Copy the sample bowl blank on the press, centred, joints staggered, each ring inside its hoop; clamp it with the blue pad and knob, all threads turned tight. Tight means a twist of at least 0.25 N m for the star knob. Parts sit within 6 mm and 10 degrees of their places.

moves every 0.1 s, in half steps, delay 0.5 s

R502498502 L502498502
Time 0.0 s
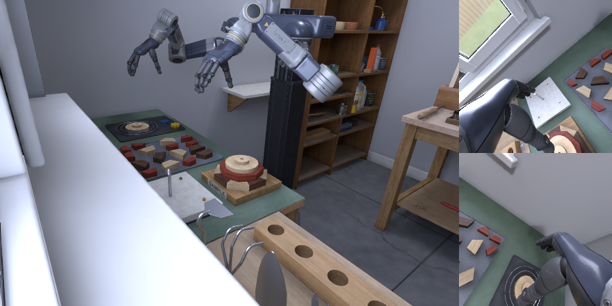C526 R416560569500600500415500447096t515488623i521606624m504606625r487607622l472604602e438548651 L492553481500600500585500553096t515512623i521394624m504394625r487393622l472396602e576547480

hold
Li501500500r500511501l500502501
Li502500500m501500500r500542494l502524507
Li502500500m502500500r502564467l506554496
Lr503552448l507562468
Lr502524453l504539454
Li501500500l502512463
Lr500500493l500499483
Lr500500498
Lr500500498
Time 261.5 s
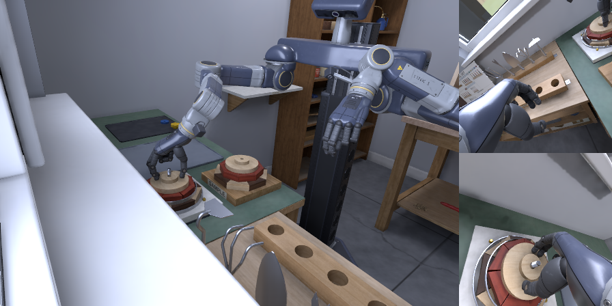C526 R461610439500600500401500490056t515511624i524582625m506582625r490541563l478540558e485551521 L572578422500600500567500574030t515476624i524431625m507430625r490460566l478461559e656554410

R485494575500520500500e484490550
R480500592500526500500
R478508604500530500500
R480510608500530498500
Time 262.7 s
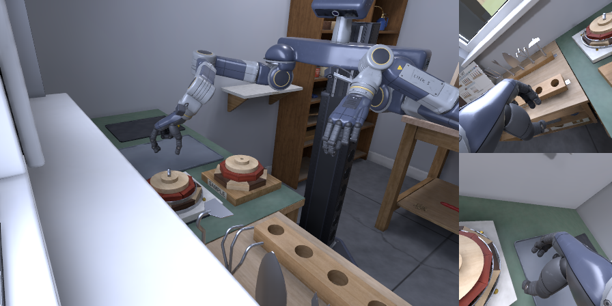C526 R452606480499600500405499530056t515511624i524582625m506582625r490540566l478539560e479546552 L572577422500600500567500574030t515476624i524431625m507430625r490460566l478461559e657553410

R478510606500530500500e519500562
R480508606500530500500e523504564
R480508606500530500500e524502556
R480510606500530500500
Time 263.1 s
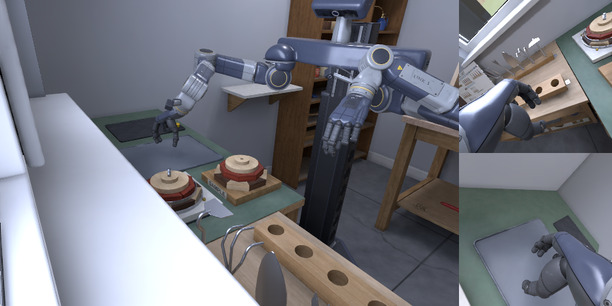C526 R447609503500600499414500551056t515511624i524582625m506582625r490540566l478539560e481547569 L572577422500600500567500574030t515476624i524431625m507430625r490460566l478461559e657553410

R480510606502532500500
R480510608502532500500
R480510608500530500500e528502543
R480510606500530500500e527496536
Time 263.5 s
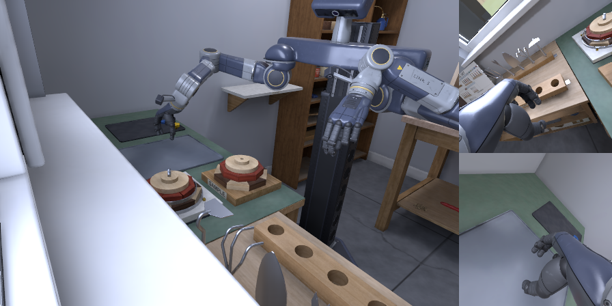C526 R442611526499600500428500570056t515511624i524582625m506582625r490540566l478539560e486547583 L572577422500600500567500574030t515476624i524431625m507430625r490460566l478461559e657553410

R480508606500530500500
R480508606500530500500
R480508606500530500500
R480508606502530500500e514506516
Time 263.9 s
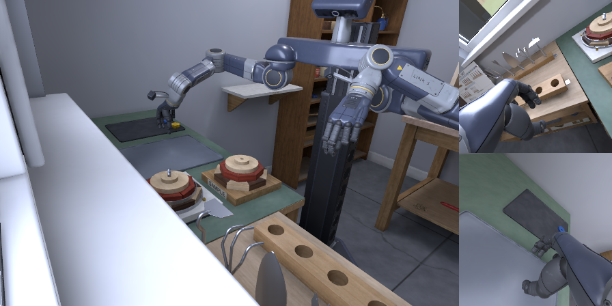C526 R437614550500600500447500585056t515511624i524582625m506582625r490540566l478539560e492549595 L572577422500600500567500574030t515476624i524431625m507430625r490460566l478461559e657553410

R480510606502530500500e510506512
R480510604500530502500e503512507
R480510606500532502500e500516502
R480508606502530500500e495516495
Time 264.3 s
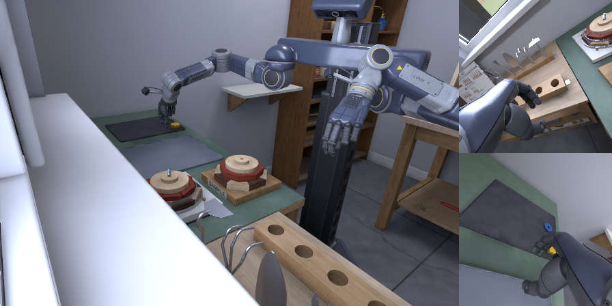C526 R432616573500600499467501595056t515511624i524582625m506582625r490540566l478539560e498550601 L572577422500600500567500574030t515476624i524431625m507430625r490460566l478461559e657553410

R481508600502528500500e490514488
R482506594502528502500e482516483
R487512575500522502500e481516481
R493520544500514500500e483518479
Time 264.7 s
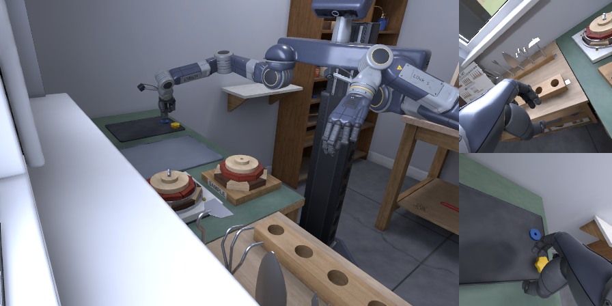C526 R427618596500600499490501600056t515511624i524582625m506582625r490540566l478539560e499552604 L572577422500600500567500574030t515476624i524431625m507430625r490460566l478461559e657553410

R497518520502506500500
hold
R502500500
hold
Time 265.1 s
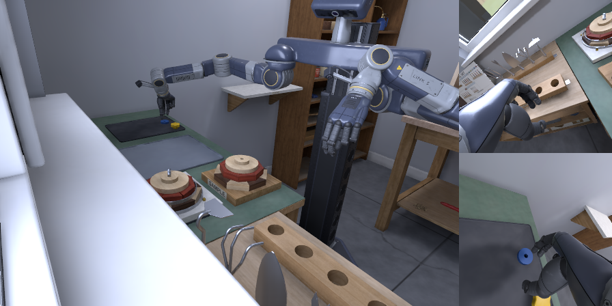C526 R423621618500600500512500599056t515512624i524582625m506582625r490540566l478539560e496556600 L572577422500600500567500574030t515476624i524431625m507430625r490460566l478461559e657553410

hold
hold
hold
R502496498
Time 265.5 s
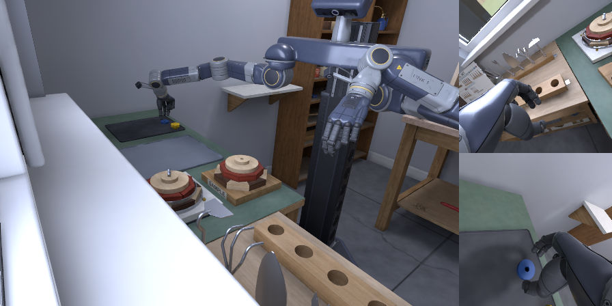C526 R422624622500600500516500599056t515512624i524582625m506582625r490540566l478539560e495558599 L571577422500600500567500574030t515476624i524431625m507430625r490460566l478461559e657553410

R503496496
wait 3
R506514501
R508528501
R506532501
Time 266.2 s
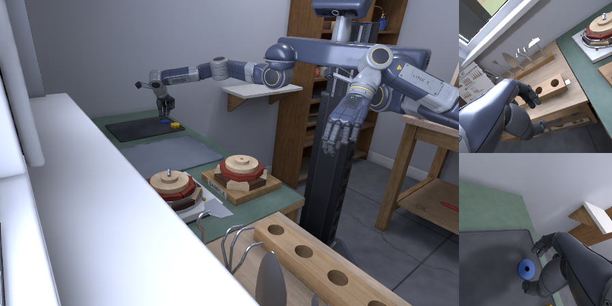C526 R422624622500600500516500599056t515512624i524582625m506582625r490540566l478539560e495558599 L572577422500600500567500574030t515476624i524431625m507430625r490460566l478461559e657553410

R504528503t500504500i500496500m500496500
R504518501t500512500i500488500m500488500
Rt500512500i500488500m500488500
R502502498t500511500i500488500m500488500
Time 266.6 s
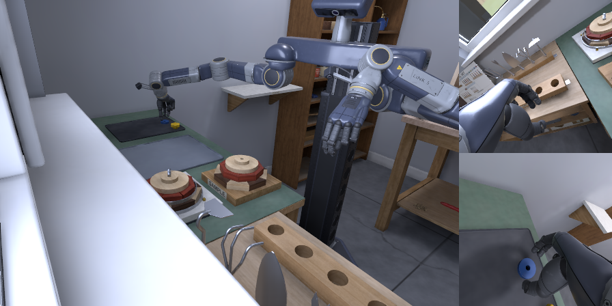C526 R422627622500600500516500599056t515512624i524582625m506582625r490540566l478539560e495560599 L572577422500600500567500574030t515476624i524431625m507430625r490460566l478461559e657553410

Rt500499500i499499500m500499500
Rt501516496i499493498m500494497r500500499l501501499
Rt503533489i498485495m499487494r500500497l501500497
R502500500t505545482i497478493m499480492
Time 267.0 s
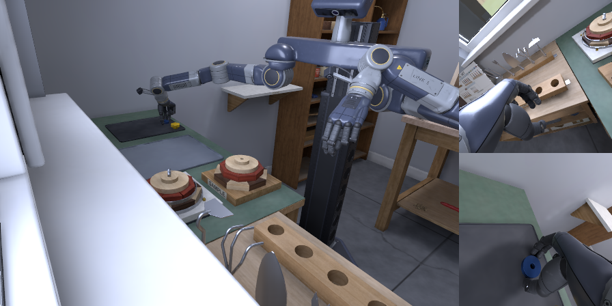C526 R423631622500600500516500599039t515519625i524573626m506573625r490540566l478539560e495562598 L572577422500600500567500574030t515476624i524431625m507430625r490460566l478461559e657553410

R502480498t504542483r500500497l501500497
R503460492t504542483i497476493m500478492r500500497l501501497
R509456467500492500500
R515464438500484500500r500500497l500500498e517468521
R521472414500480500500i497477493m499479492r500501497l500500498e516470517
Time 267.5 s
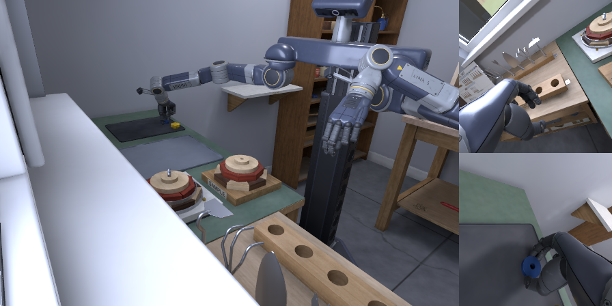C526 R422631622500600500516500599036t515521624i524572625m506571625r490540564l479539558e495562598 L572577422500600500567500574030t515476624i524431625m507430625r490460566l478461559e657553410

R523480402500478500500t504540484i497479493m499480492l500500498e511480510
R522482396500474500500t504538486i497480494m499481493r500501498l500501498e504482503
R522484396498474500500t504536487i496481494m499482493r500501498e497482495
R522482394498474500500t504535488i496481495l500501499
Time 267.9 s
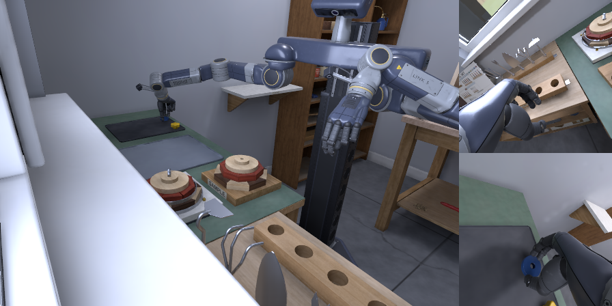C526 R423624617500600500512500599035t515521624i525571625m507571625r490540561l479540555e497557602 L571577422500600500567500574030t515476624i524431625m507430625r490460566l478461559e657553410

R524482394500474500500i497482495m499483494r500501499l500501499
R522484394500474500500t504534488r499501499
R522482394498476498500l500501499e476488470
R522482394498476498500r500501499
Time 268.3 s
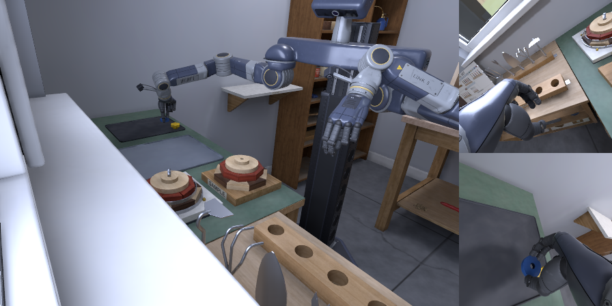C526 R428620595499600501494499600035t515521624i525571625m507571625r490541558l479540552e498552603 L572577422500600500567500574030t515476624i524431625m507430625r490460566l478461559e657553410

R522482396500474500500
R524484396500474500500
R524484394498474500500e471492453
R522484394498474500500e468488443
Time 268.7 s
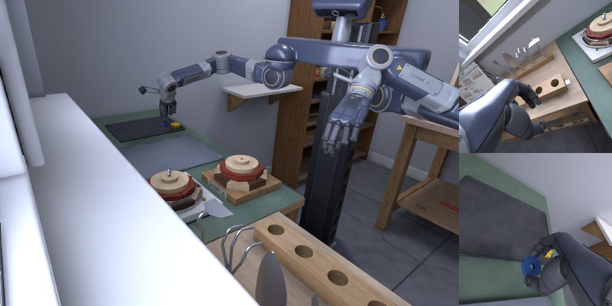C526 R432617572499600500474499597035t515521624i525571625m506571625r490542556l478541551e495550598 L572577422500600500567500574030t515476624i524431625m507430625r490460566l478461559e657553410

R522482396500474500500
R524482396500474500500
R522482396500474500500
R522484396500474500500e476492428
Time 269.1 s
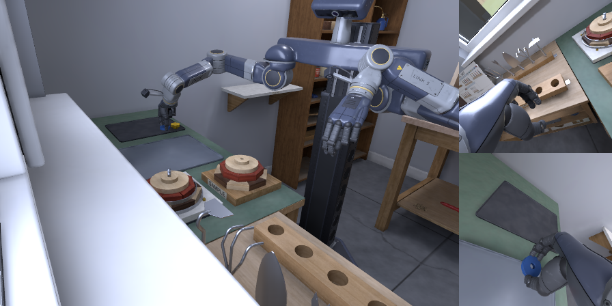C526 R437613549500600500456499590035t515521624i525571625m506571625r490543556l478542551e488549589 L572577422500600500567500574030t515476624i524431625m507430625r490460566l478461559e657553410

R522484396498476500500e481490426
R524482396498476500500e485494427
R524482396500474500500e488498421
R522482396500474500500e492496418
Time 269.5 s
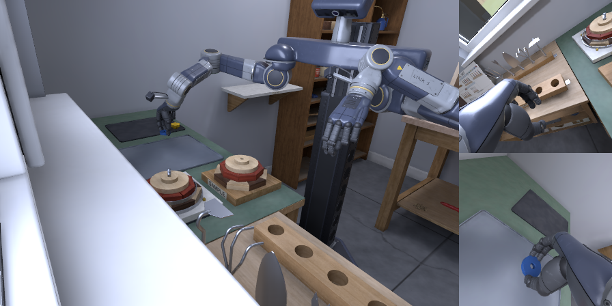C526 R442610526500600500439499580035t515521624i525571625m506571625r490543556l478542551e482548575 L572577422500600500567500574030t515476624i524431625m507430625r490460566l478461559e657553410

R522484396500474500500e498494421
R522484396498474500500e502496419
R522482396498474500500i497481494e506498418
R521482398500474502500e512494421
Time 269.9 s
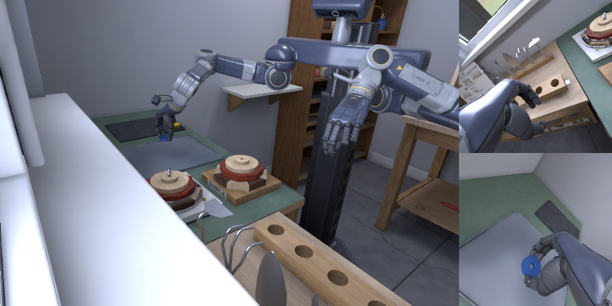C526 R447606503500600500425500567035t515521624i525571625m506571625r490543556l478542551e479546559 L572577422500600500567500574030t515476624i524431625m507430625r490460566l478461559e657553410

R521484398500474502500
R522484396498474500500
R524482396498474500500t504536487i497480494m500482493
R521484402498476502500e530500424
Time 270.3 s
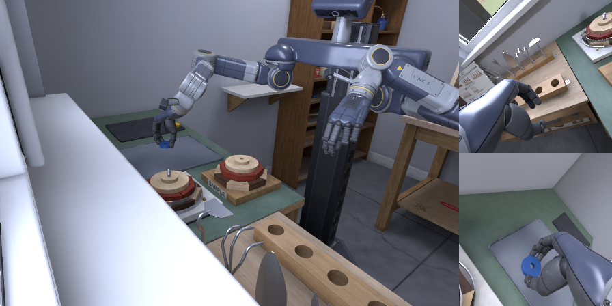C526 R451603479500600500414500551035t515521624i525571625m506571625r490543556l478542551e479545541 L572577422500600500567500574030t515476624i524431625m507430625r490460566l478461559e657553410

R520486410500478502500e535496430
R514496433500482500500
R510506461498488500500
R504506484
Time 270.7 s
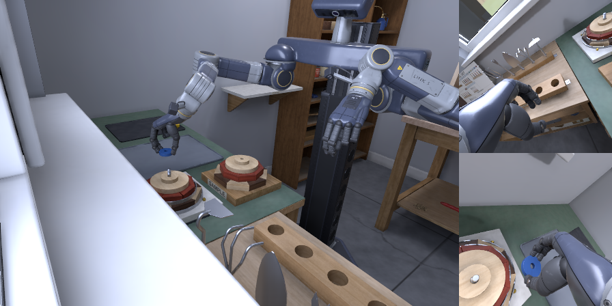C526 R456599456500600501405500533035t515521624i524571625m506571625r490543556l478542551e484545524 L572577422500600500567500574030t515476624i524431625m507430625r490460566l478461559e657553410

hold
hold
hold
hold
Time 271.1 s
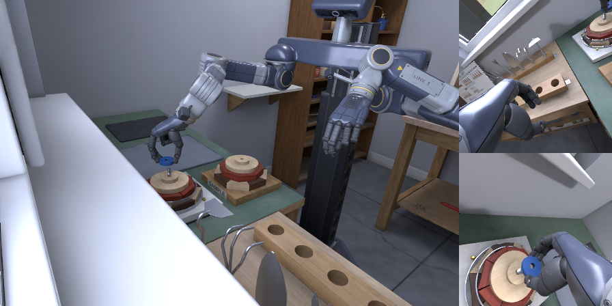C526 R460598439500600501402500518035t515521624i524571625m506571625r490543556l478542551e490545512 L572577422500600500567500574030t515476624i524431625m507430625r490460566l478461559e657553410

hold
R499500504
R499500506
hold
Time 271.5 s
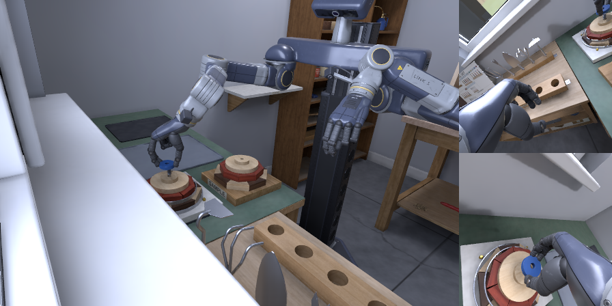C526 R460599437500600500401500517035t515521624i524571625m506571625r490543556l478542551e490546512 L572577422500600500567500574030t515476624i524431625m507430625r490460566l478461559e657553410

hold
hold
R503500505
R505504507
R507506507
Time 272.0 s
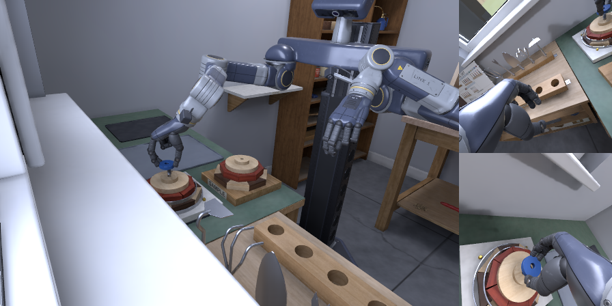C526 R460599438500600500401500517035t515521624i524571625m506571625r490543556l478542551e490546512 L572577422500600500567500574030t515476624i524431625m507430625r490460566l478461559e657553410

R507506505
R503508505
R501510504
R500516502
R500520502
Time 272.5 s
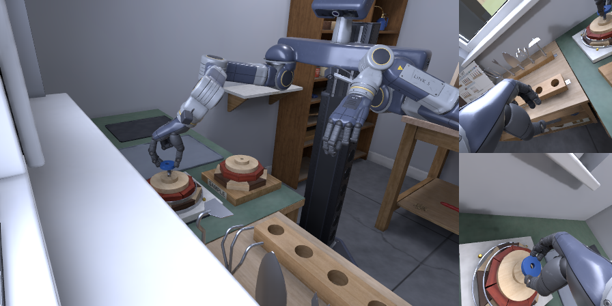C526 R461600438500600500401500517035t515521624i524571625m506571625r490543556l478542551e489546513 L572577422500600500567500574030t515476624i524431625m507430625r490460566l478461559e657553410

R502522502
R502522502t503528492i498485496m500487495
R500514502t501510498i499495499m500495499
R500506502t500499500i500501500m500501500
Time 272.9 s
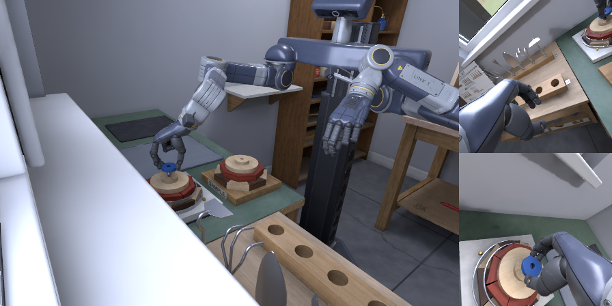C526 R461602439500600500401500517035t515521624i524571625m506571625r490543556l478542551e489547513 L572577422500600500567500574030t515476624i524431625m507430625r490460566l478461559e657553410

Rt500498500i500502500m500502500
Rt500498500i500503500m500504500
Rt500497500i500504500m500504500
Rt500492500i500508500m500509500r500499504l500498504
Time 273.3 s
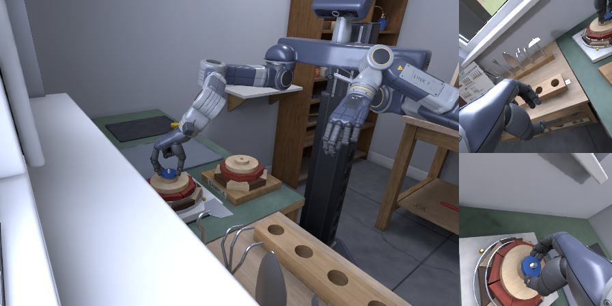C526 R461607438500600500401500517036t515520624i524571625m506571625r490543556l478542551e489550513 L572577422500600500567500574030t515476624i524431625m507430625r490460566l478461559e657553410

Rt500495500i500506500m500506500l500499503
Ri500503500r500498507l501498506
R501490504t500501500r500499504l501500503
R501468506m501500500l500500503e502478500
